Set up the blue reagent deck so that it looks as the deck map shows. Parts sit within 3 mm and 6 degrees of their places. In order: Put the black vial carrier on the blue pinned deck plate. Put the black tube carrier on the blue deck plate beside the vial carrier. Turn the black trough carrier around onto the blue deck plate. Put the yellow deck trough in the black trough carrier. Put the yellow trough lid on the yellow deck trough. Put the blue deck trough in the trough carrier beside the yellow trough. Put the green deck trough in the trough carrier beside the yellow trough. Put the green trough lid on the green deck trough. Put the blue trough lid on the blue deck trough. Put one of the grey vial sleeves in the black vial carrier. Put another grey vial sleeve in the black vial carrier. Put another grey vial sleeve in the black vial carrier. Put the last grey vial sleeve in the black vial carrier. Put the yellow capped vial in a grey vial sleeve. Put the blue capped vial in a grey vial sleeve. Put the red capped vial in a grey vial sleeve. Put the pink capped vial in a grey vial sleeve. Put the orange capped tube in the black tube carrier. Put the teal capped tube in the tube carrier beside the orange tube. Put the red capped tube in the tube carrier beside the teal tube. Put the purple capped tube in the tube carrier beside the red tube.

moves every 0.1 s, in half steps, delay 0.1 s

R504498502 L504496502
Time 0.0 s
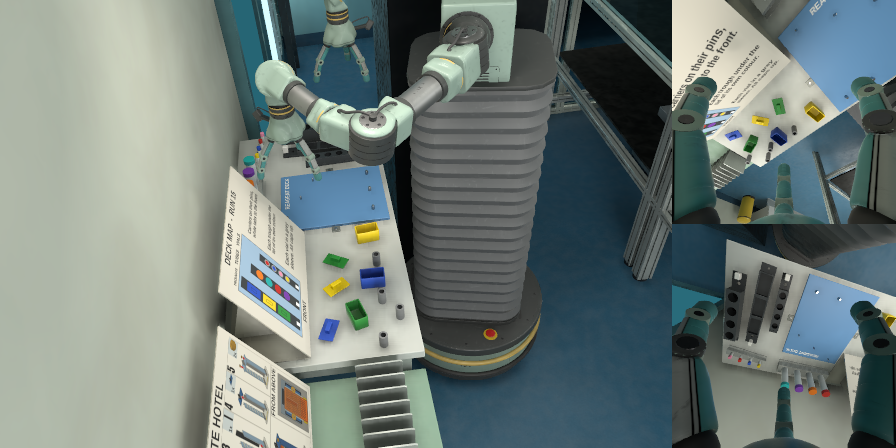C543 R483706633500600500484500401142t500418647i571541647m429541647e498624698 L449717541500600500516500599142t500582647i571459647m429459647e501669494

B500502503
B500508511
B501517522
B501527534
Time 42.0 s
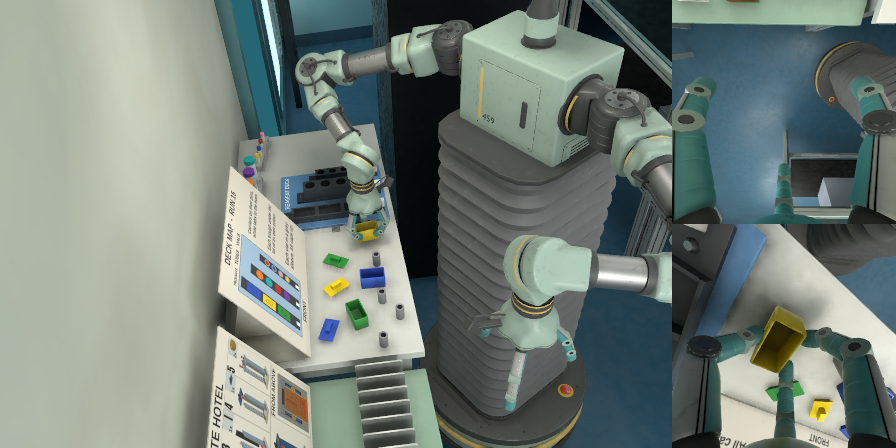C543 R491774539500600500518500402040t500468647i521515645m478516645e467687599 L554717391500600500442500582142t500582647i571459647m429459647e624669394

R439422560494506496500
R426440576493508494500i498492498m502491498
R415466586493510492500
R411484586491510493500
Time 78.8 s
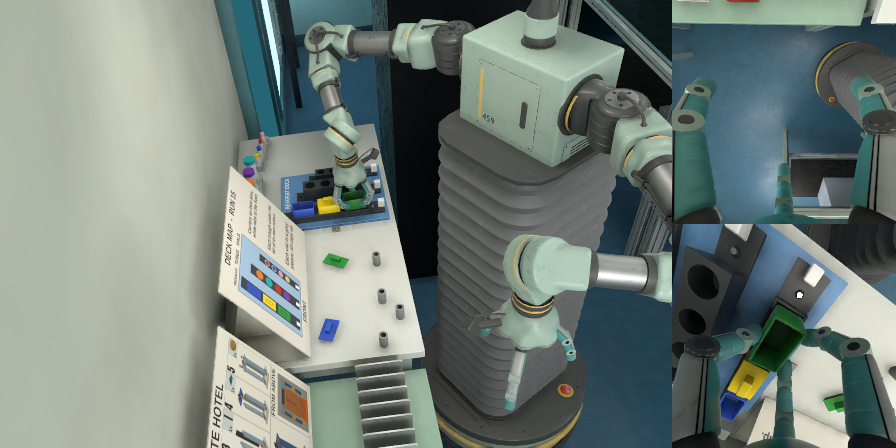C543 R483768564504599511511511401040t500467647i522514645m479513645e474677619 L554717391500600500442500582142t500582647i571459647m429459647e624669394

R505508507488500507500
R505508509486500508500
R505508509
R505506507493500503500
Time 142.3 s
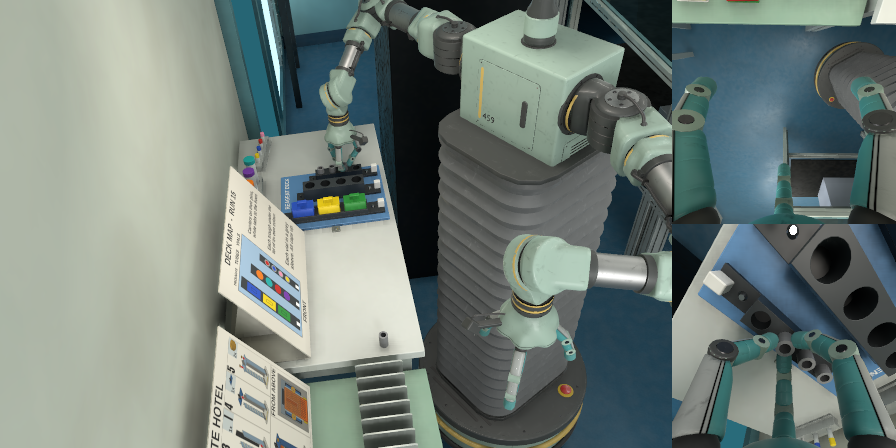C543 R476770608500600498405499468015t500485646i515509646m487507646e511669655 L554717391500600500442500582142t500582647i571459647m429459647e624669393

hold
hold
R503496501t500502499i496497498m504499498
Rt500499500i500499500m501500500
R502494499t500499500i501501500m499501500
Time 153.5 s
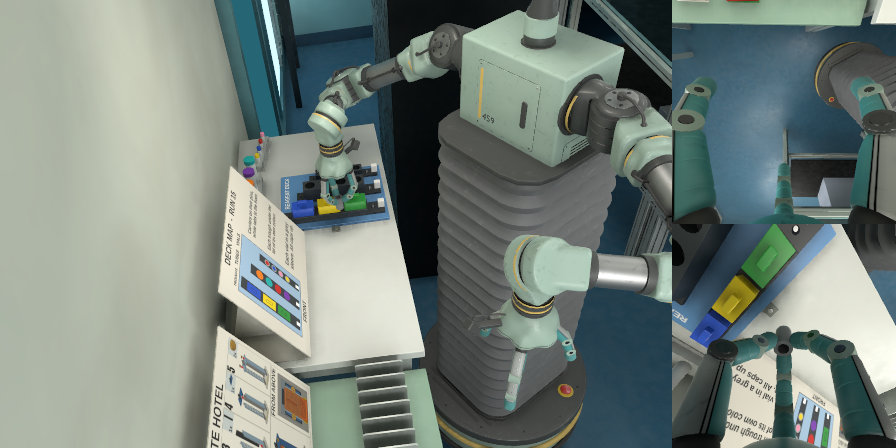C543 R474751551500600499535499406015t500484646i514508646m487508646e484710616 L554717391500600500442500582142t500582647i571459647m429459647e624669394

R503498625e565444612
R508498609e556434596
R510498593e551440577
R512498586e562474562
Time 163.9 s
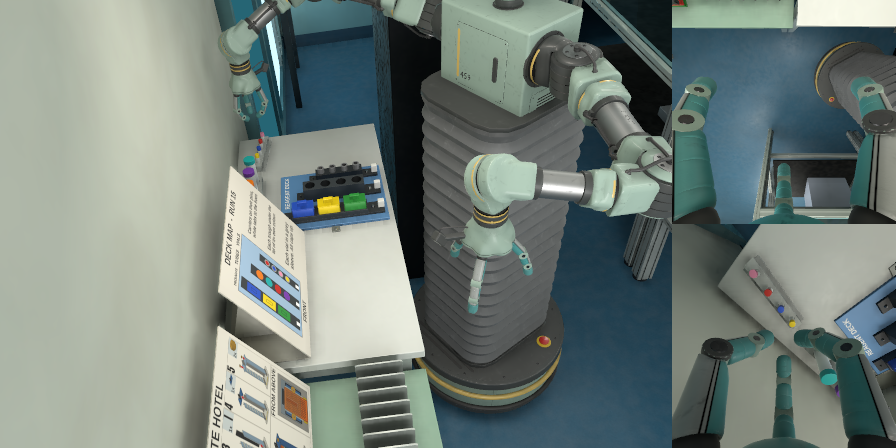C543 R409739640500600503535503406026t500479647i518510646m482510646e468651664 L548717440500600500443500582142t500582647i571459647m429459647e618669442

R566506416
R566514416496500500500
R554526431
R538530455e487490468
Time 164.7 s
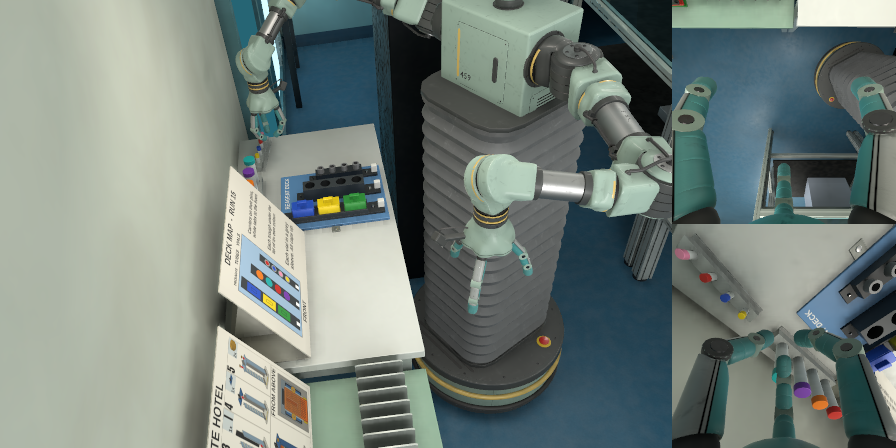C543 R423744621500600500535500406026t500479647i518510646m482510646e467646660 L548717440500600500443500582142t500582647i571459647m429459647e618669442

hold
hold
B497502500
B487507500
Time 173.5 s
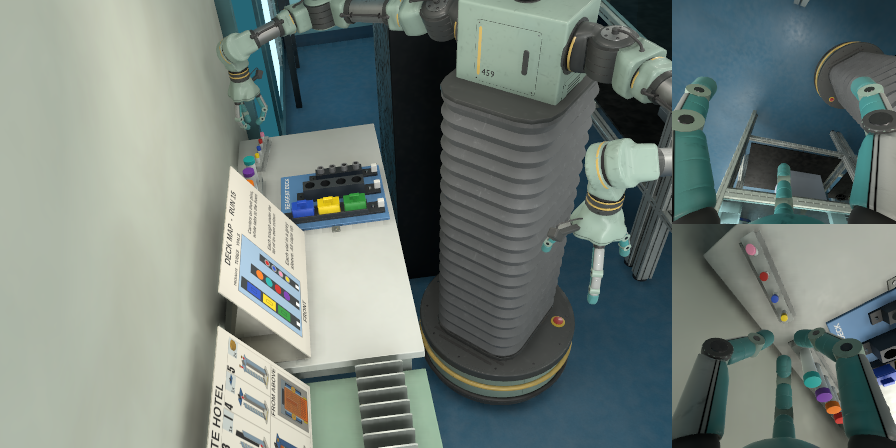C543 R407742635501600499555499416026t500479647i518510646m482510646e472672663 L597717442500600500424500565142t500582647i571459647m429459647e664669462

R499492488
R499494492
hold
hold
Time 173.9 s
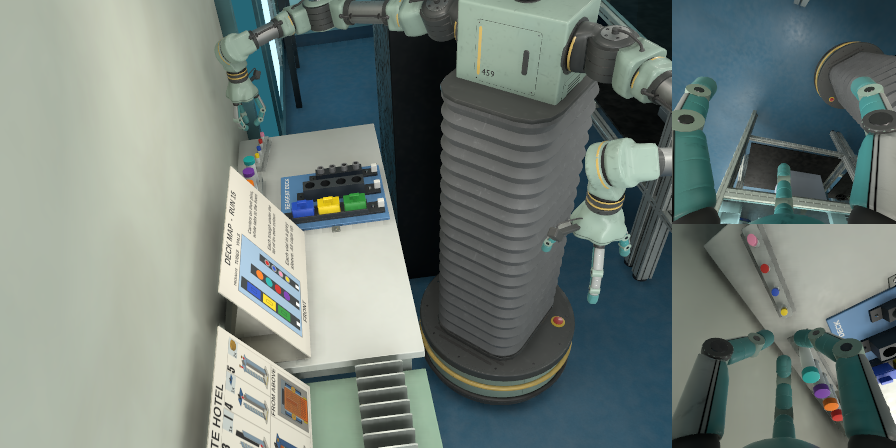C543 R406741633500600500557500418026t500479647i518510646m482510646e471673662 L597717442500600500424500565142t500582647i571459647m429459647e664669462

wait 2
R504496501
R504502501t500502500i499500500m502499500
R504512501t500505498i495497498m506497498
R504534501t500501500i499500500m501500500
R504558501502498500500t500503499i495497498m504498498
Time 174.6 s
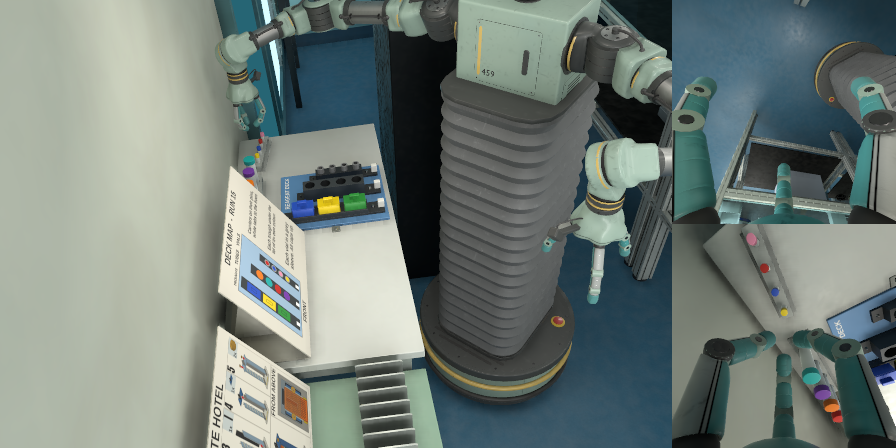C543 R407743633500600500557500418020t500482646i516509645m485509645e471673662 L597717442500600500424500565142t500582647i571459647m429459647e664669462

R504580501t500499500i501500500m500500501
R504588500t500503499i496498499m504497499
R504578501500500502500t500504498i495497498m506497497e495528478
R504558500t500505498m506497497e496520480
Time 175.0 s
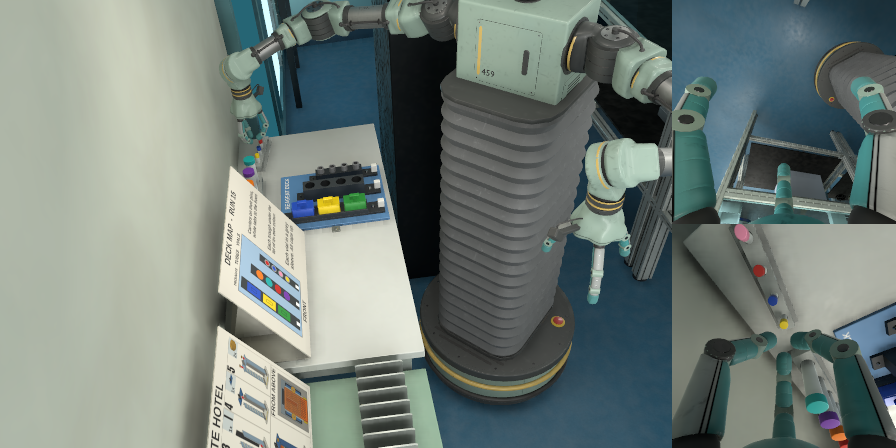C543 R407757633501600500557500418015t500483645i514508645m487507645e470677659 L597717442500600500424500565142t500582647i571459647m429459647e664669462

R504532501t500497502i504502502m495503502
hold
R504502501i505503503
hold
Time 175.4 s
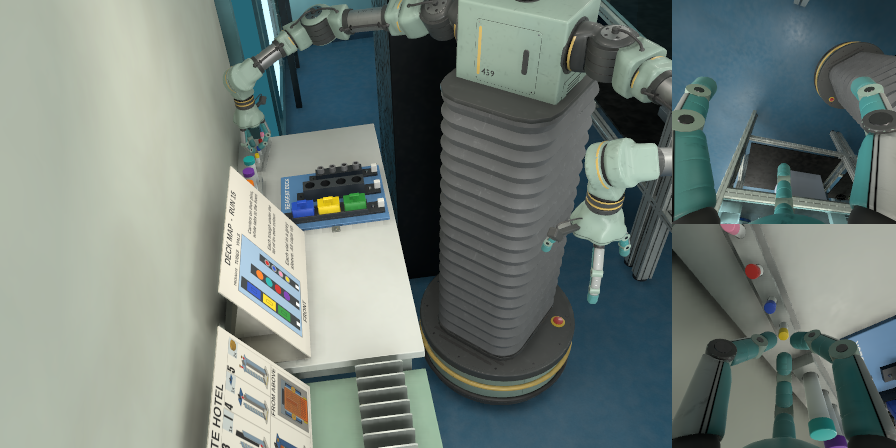C543 R407763633500600500557500418019t500482646i515508646m485509646e469680657 L597717442500600500424500565142t500582647i571459647m429459647e664669462

Rt500499500
hold
R502500500
R500506500498502500500
R500518500
R500530500
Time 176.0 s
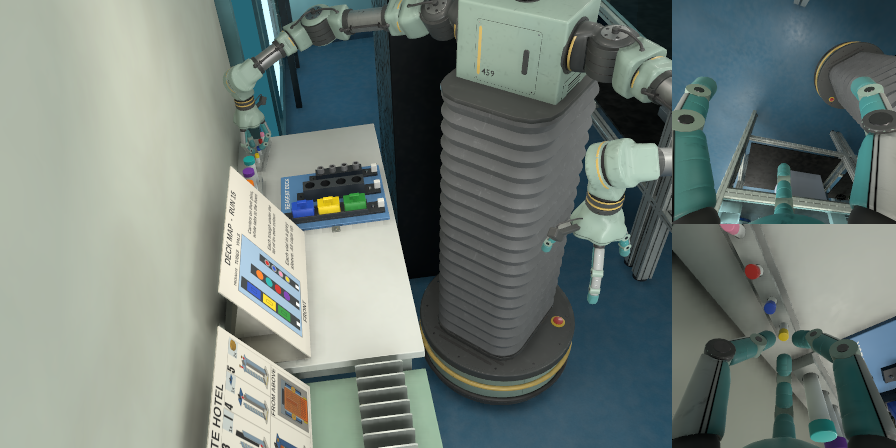C543 R407764633500600500557500418022t500481646i516509647m484510646e469680657 L597717442500600500424500565142t500582647i571459647m429459647e664669462

R502534500
R504528500
R502516502
hold
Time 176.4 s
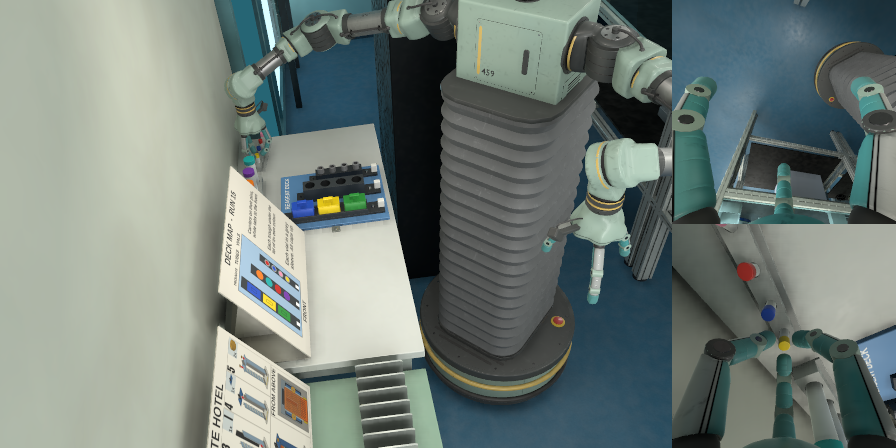C543 R407770633500600500556500417022t500481647i516509647m484510646e469684654 L597717442500600500424500565142t500582647i571459647m429459647e664669462

hold
hold
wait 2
Rt500505500i495497500m504498500
hold
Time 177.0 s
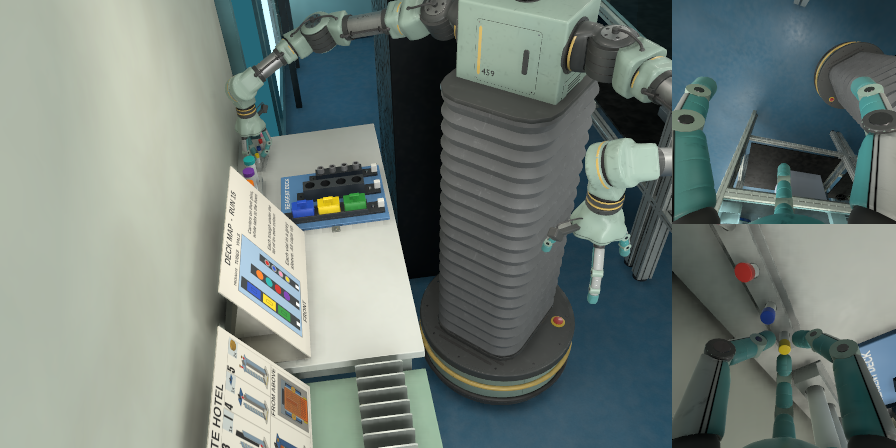C543 R406771633500600500557500418022t500481647i516509647m484510646e469684654 L597717442500600500424500565142t500582647i571459647m429459647e664669462

Rt500505500i495497500m504498500
Rt500505500i495497500m504497500
Rt500505500i495497500m504497500
R504498500t500501499i497499498m502499499
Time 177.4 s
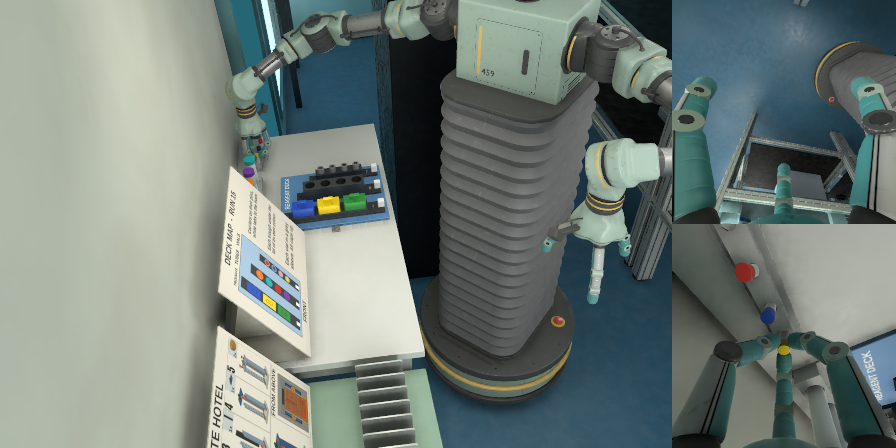C543 R406771633500600500557500417011t500487647i511506648m488507647e469684654 L597717442500600500424500565142t500582647i571459647m429459647e664669462

Rt500504497i493496495m506497496
Rt500505496i492496494m507496495
R502490502t500505497i493496496
R502476502
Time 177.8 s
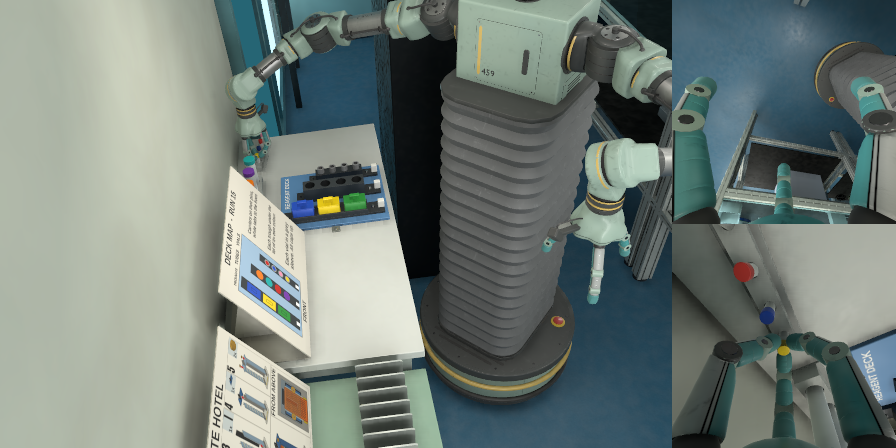C543 R407771633500600500557500417009t500488646i510506646m488507646e469684654 L597717442500600500424500565142t500582647i571459647m429459647e664669462

R504448501
R508420499
R520404496
R543410489
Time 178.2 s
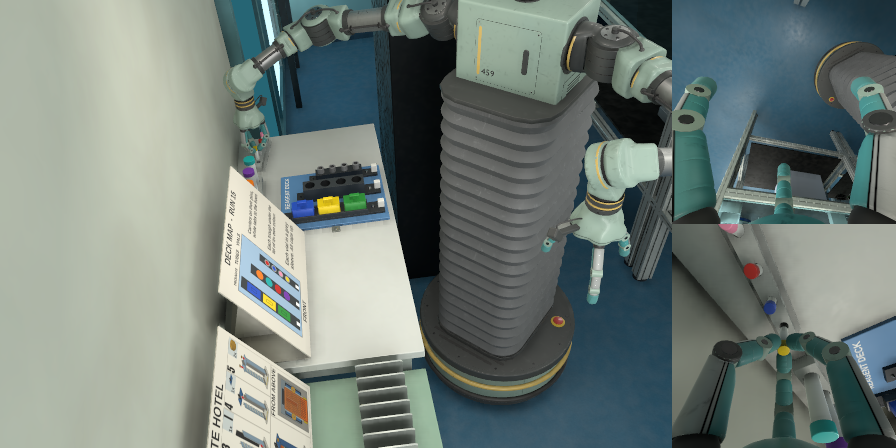C543 R407762633500600500557500417009t500488646i510506646m488507646e469681657 L597717442500600500424500565142t500582647i571459647m429459647e664669462

R572434479
R599462472500498498500
R617484467
R627496466500498498500
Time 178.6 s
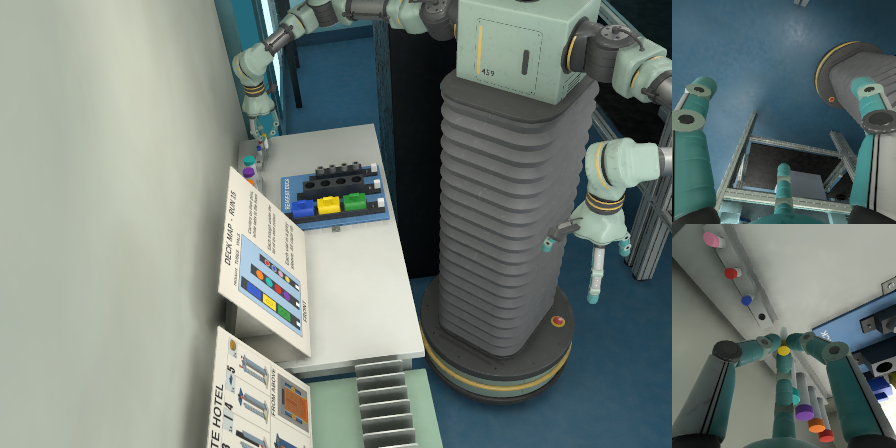C543 R419751629499600500557500418009t500488646i510506646m488507646e474672667 L597717442500600500424500565142t500582647i571459647m429459647e664669462

R629498464
R629500464
R626498462500498498500
R627500464
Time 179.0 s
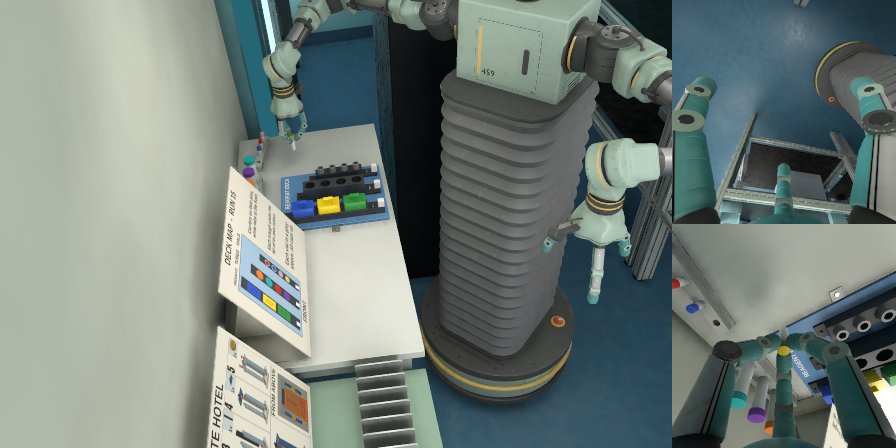C543 R441751623499600500557501418009t500488646i510506646m488507646e479666675 L597717442500600500424500565142t500582647i571459647m429459647e664669462

R626498462
R627498464500498498500
R627498464
R625498466
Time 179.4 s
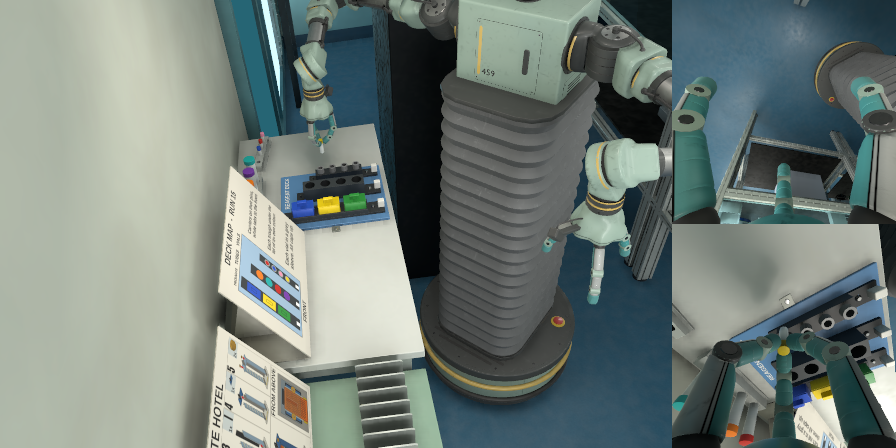C543 R463751616499600500558501419009t500488646i510506646m488507646e481663677 L597717442500600500424500565142t500582647i571459647m429459647e664669462

R615498468
R596498474
R568502482
R537506491
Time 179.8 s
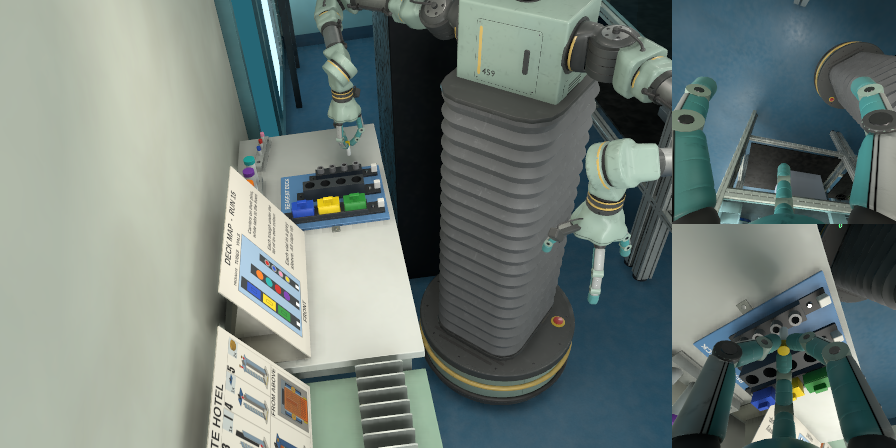C543 R483751610500600500559500419009t500488646i510506646m488507646e479666675 L597717442500600500424500565142t500582647i571459647m429459647e664669462

R516514498
R504524501
R502526502
hold
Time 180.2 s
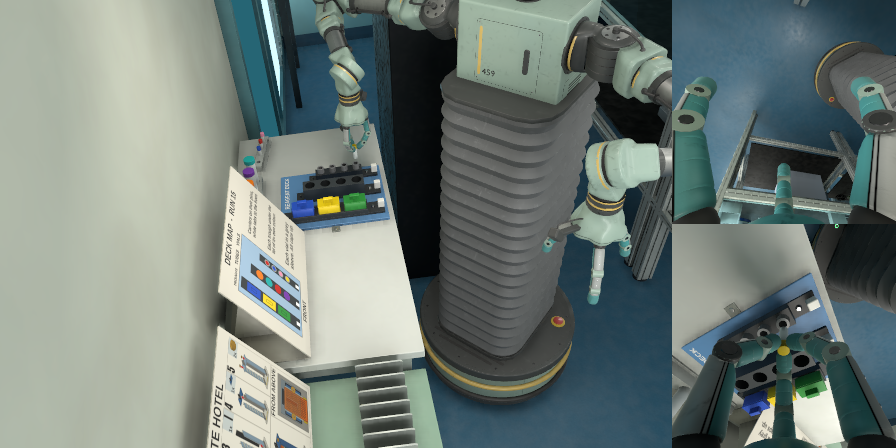C543 R486755609500600500559500419009t500488646i510506646m488507646e478668674 L597717442500600500424500565142t500582647i571459647m429459647e664669462

hold
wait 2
R502500502498500502500
R500502504
R500506504496498502500
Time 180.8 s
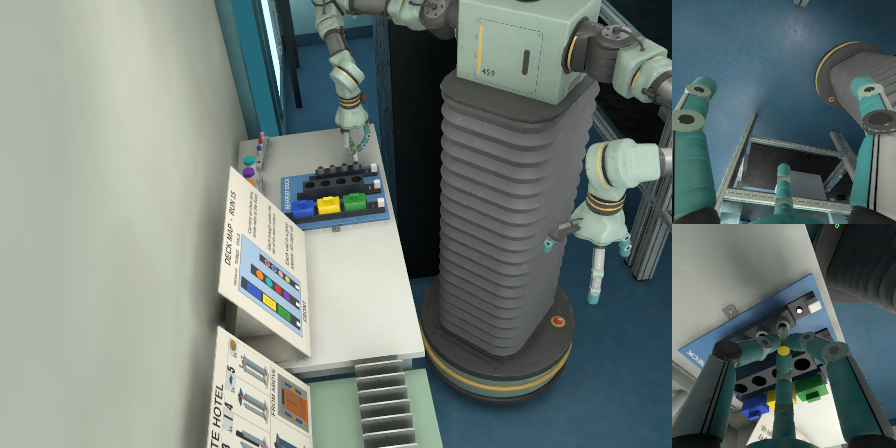C543 R486756609500600500559500419009t500488646i510506646m488507646e478669673 L597717442500600500424500565142t500582647i571459647m429459647e664669462

R500508504
R500510502498500502500
R500510502
R502512500
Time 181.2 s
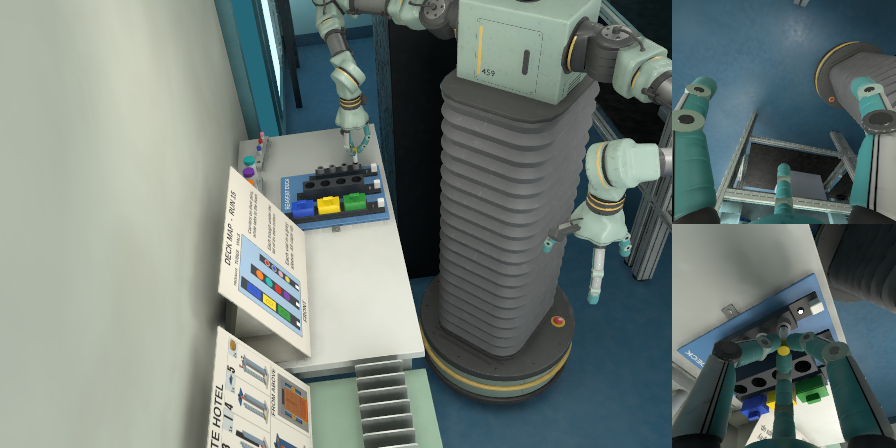C543 R486758609499600499559500420009t500488646i510506646m488507646e478669674 L597717442500600500424500565142t500582647i571459647m429459647e664669462

R502512502
R502512502
R502510502
R502510502
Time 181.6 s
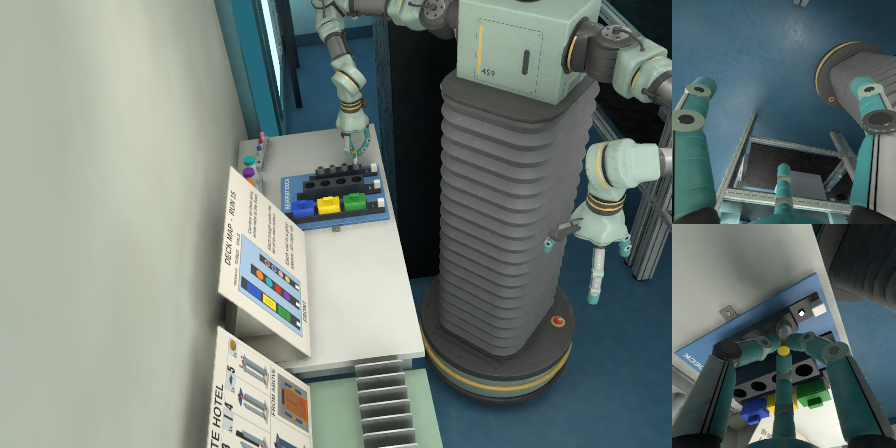C543 R485760609498600499559500419009t500488646i510506646m488507646e477670673 L597717442500600500424500565142t500582647i571459647m429459647e664669462

R502510502
R500512502
R500512500
R502512500
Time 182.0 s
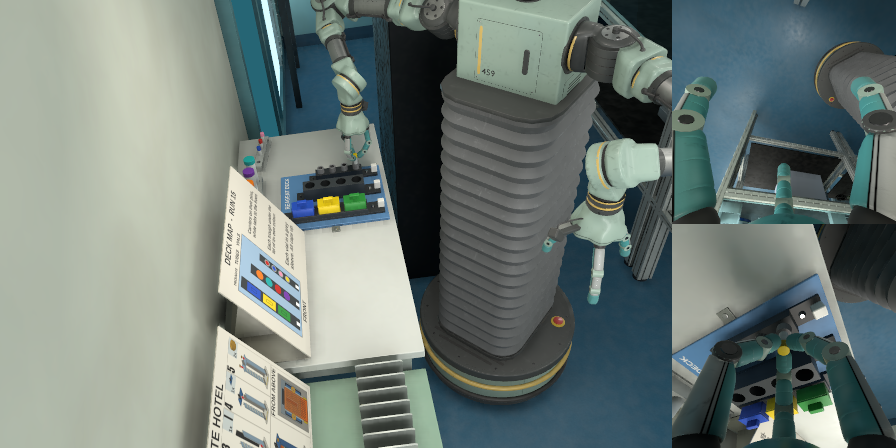C543 R486763609498600499559500419009t500488646i510506646m488507646e477672672 L597717442500600500424500565142t500582647i571459647m429459647e664669462

R502510502
R502510502
R502510502
R502508502
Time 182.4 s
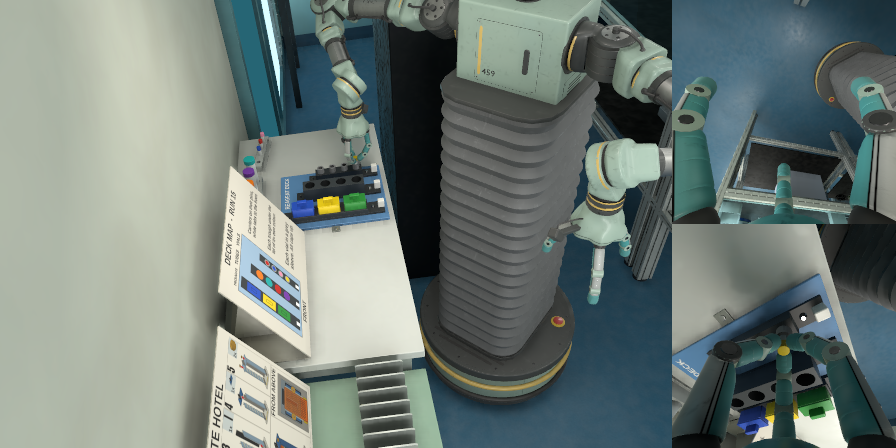C543 R485765609498600499559500419009t500488646i510506646m488507646e477673671 L597717442500600500424500565142t500582647i571459647m429459647e664669462

hold
R500500502
hold
hold
hold
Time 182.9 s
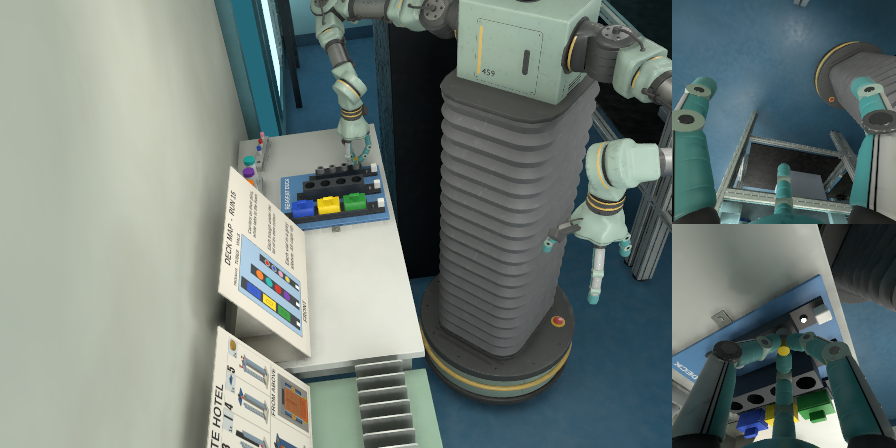C543 R486766609498600499559500419009t500488646i510506646m488507646e477674671 L597717442500600500424500565142t500582647i571459647m429459647e664669462

R500496502t500503499i495498498m505497498 L500494502
Rt500501499i498499499m502499499
R502494502t500499500i501500500m499500500
R502492502t500498500i502501500m498501500 L502498502
R502480502t500497500i503502500m497502500
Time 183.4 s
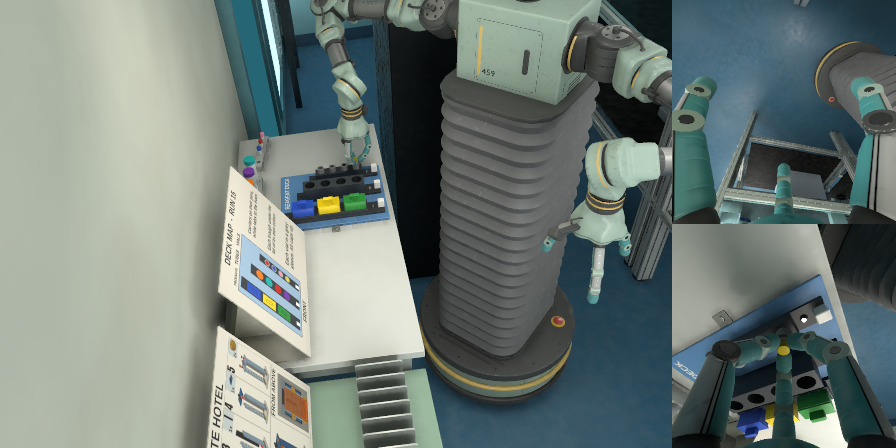C543 R486766609498600499559500419012t500486646i511506647m487507646e477673671 L597716442500600500424500565142t500582647i571459647m429459647e664668462

R498468502t500497500m497502500
R487456508i504502500m498501500
R469454514t500498500i503502500
R439466528
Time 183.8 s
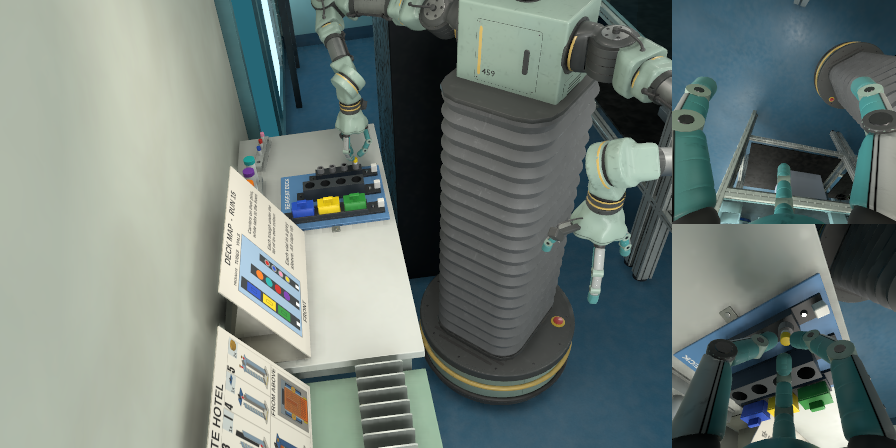C543 R484760610498600499559500419018t500483646i515508647m485509646e477671673 L597717442500600500424500565142t500582647i571459647m429459647e664669462

R412482537t500498500
R393494547m499501500
R385498550
R381498551502502500500
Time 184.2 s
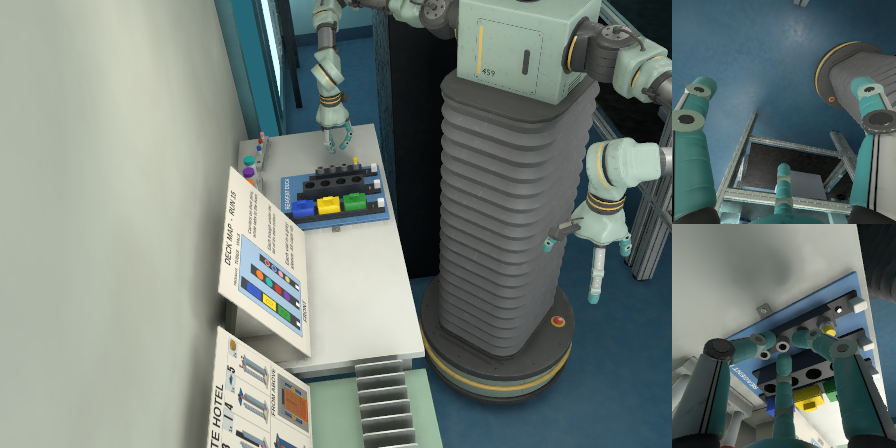C543 R469757616499600499559500419021t500481646i516509647m484509646e481664677 L597717442500600500424500565142t500582647i571459647m429459647e664669462

R381498551
R383498551
R383498551500502500500
R383498551
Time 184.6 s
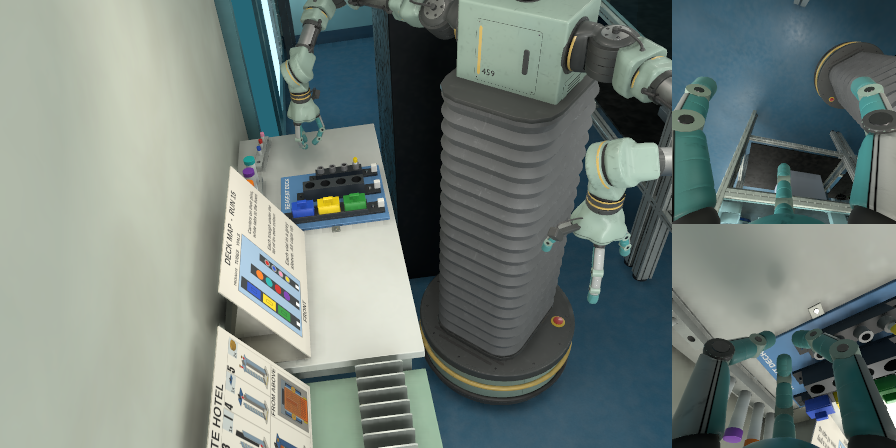C543 R448757625499600500558500419022t500481646i516509647m484510646e481663677 L597717442500600500424500565142t500582647i571459647m429459647e664669462

R383496551
R383496551502500500500
R385498550
R387508550
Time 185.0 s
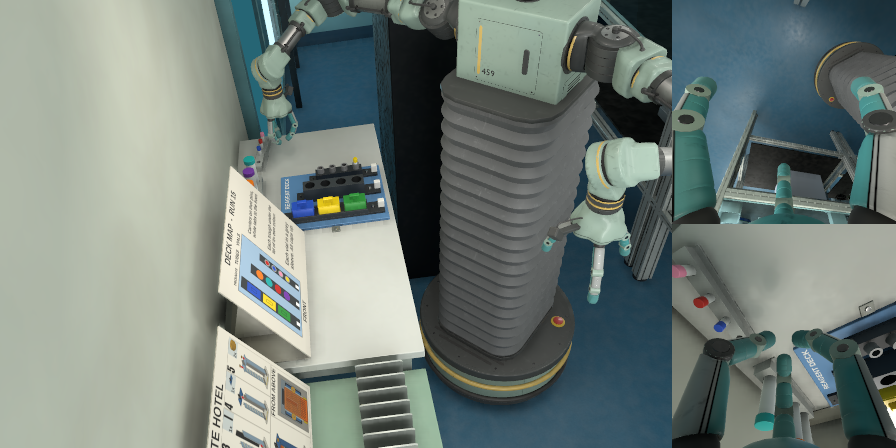C543 R426757634501600500557499418022t500481646i516509647m484510646e478667674 L597716442500600500424500565142t500582647i571459647m429459647e664669462

R397520547
R420530536
R447532525502502502500
R473522513
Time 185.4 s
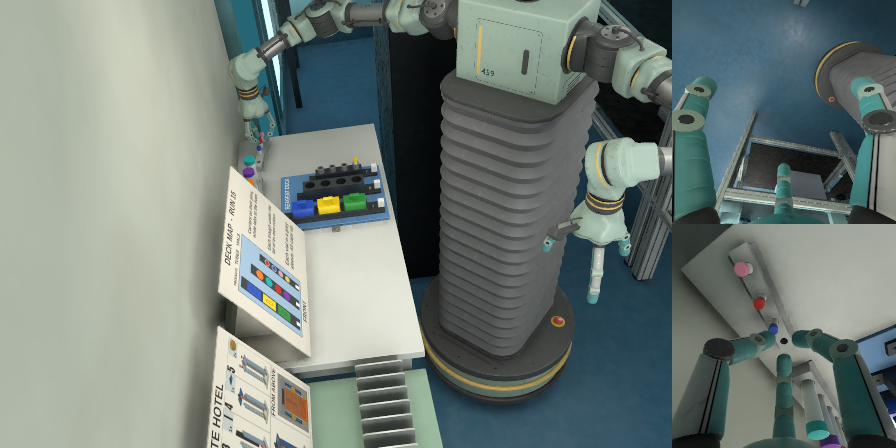C543 R409761642501600499557499418022t500481646i516509647m484510646e472677664 L597716442500600500424500565142t500582647i571459647m429459647e664669462

hold
hold
R504496501500500502500
hold
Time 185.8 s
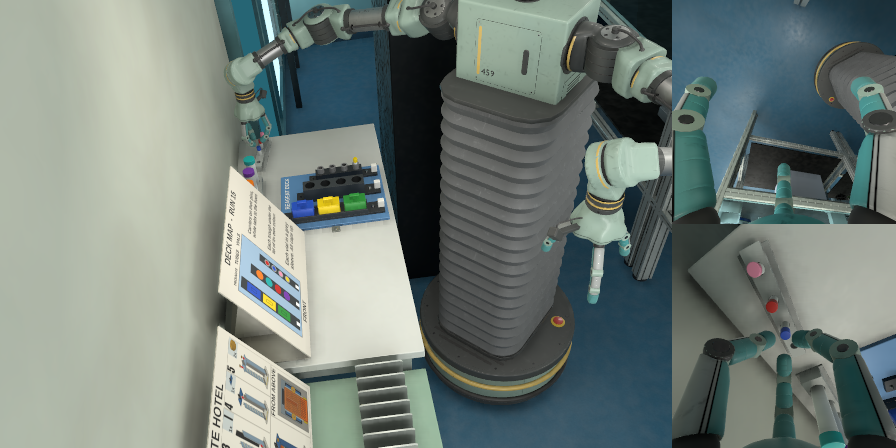C543 R407764643501600500557500418022t500481646i516509647m484510646e471681660 L597716442500600500424500565142t500582647i571459647m429459647e664668462

hold
R502498500
hold
R504500500
R506506499
R508518499e497506490
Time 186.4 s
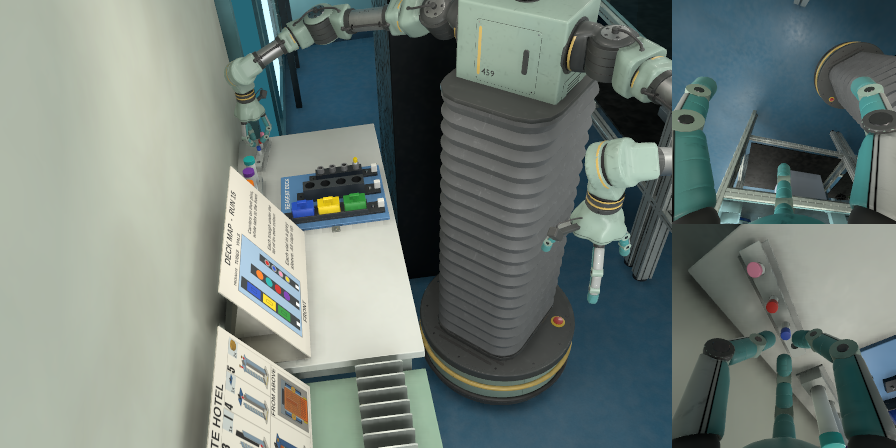C543 R406764643500600500557500418022t500481646i516509647m484510646e471681660 L597716442500600500424500565142t500582647i571459647m429459647e664669462

R506530499e498512484
R504534500
R502528500
R502518502
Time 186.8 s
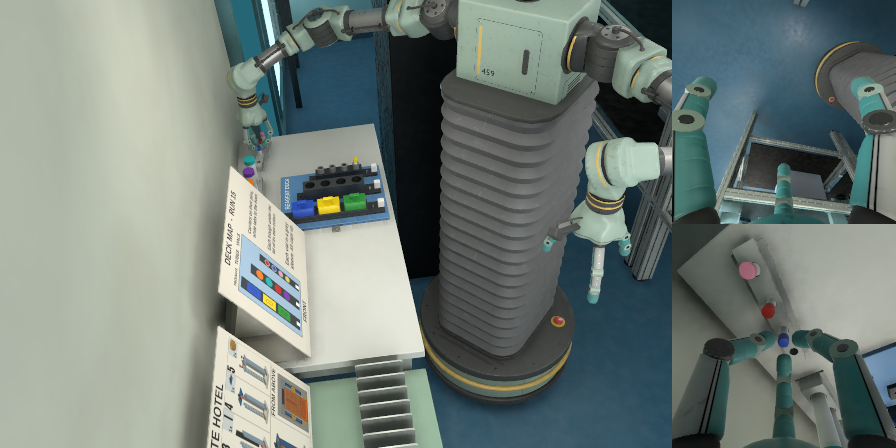C543 R407769643500600500557500418022t500481646i516509647m484510646e470683658 L597716442500600500424500565142t500582647i571459647m429459647e664668462

hold
hold
hold
hold
hold
